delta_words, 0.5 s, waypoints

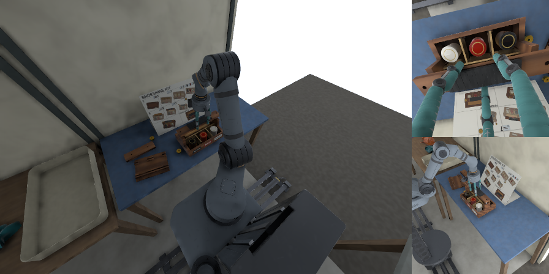R -33 639 608, -4 100 3, -40 1 -92, 76. Base. Camera 808, 0 79 61, 100 0 0

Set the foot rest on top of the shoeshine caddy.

R down 11 tipaway 0 close 9 B500500500
